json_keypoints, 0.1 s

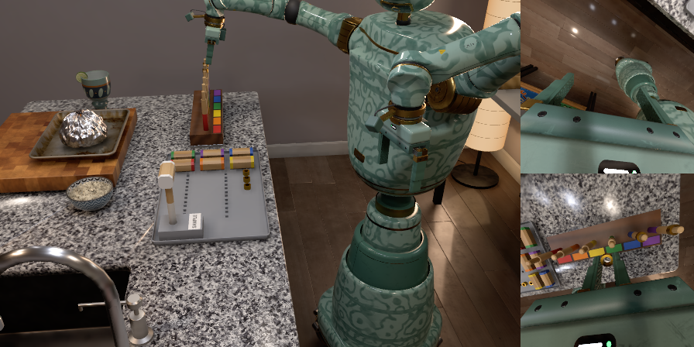R 448 -552 232, 19 -5 -98, -27 -96 0, 20. L 297 402 273, 0 0 -100, 0 -100 0, 110. Base. Camera 869 1189 837, -28 -81 -52, -94 34 -2
{"right": {"points": [424.7, -545.5, 350.0, 453.1, -532.4, 232.4, 442.2, -570.7, 232.2]}, "left": {"points": [296.8, 401.6, 393.2, 296.6, 336.7, 273.1, 296.6, 466.7, 273.2]}, "base": [0.0, 0.0, 0.000]}

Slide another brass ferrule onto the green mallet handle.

{"right": {"points": [425.1, -555.5, 353.6, 450.9, -552.8, 236.0, 445.4, -572.0, 236.0]}, "left": {"points": [297.2, 402.1, 392.9, 296.9, 337.1, 272.9, 296.9, 467.1, 273.0]}, "base": [0.0, -0.1, 0.000]}
